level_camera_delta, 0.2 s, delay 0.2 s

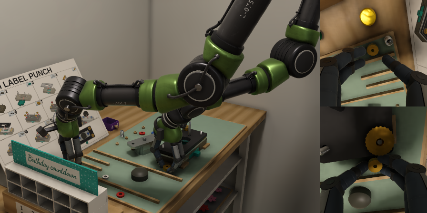R 32 604 1038, 0 100 0, 81 0 -59, 16, tips 0 -16 145, 12 15 146, -12 17 147. L -250 573 999, 0 100 -1, -55 1 84, 28, tips 0 23 145, 12 -21 146, -12 -22 147. Base. Camera 630, 1 37 93, 100 -2 0

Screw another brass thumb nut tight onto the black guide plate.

R500453500500500500485t500511496i500492497m500490497 Lt500499500i500500500m500500500 B500500500
